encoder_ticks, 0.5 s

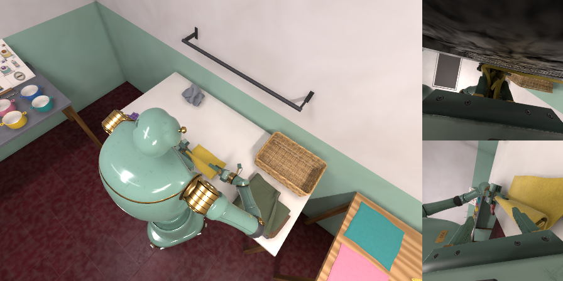R joints 25 51 -67 93 -46 53 -73, 318 -108 127, 0 98 -21, 49 -18 -85, 84. L joints 19 37 -62 77 -63 52 -131, 308 73 26, 0 -94 -35, 100 0 0, 19. Torso joints 428. Base. Camera -129 -369 1288, 43 29 -86, 64 -77 6
2335,2627,1286,3103,1526,2646,1219,84,2267,2464,1338,2922,1337,2641,562,19,428,0,0,2048

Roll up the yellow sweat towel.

2267,2602,1385,3100,1434,2681,647,90,2267,2463,1338,2918,1337,2643,560,14,429,0,0,2048
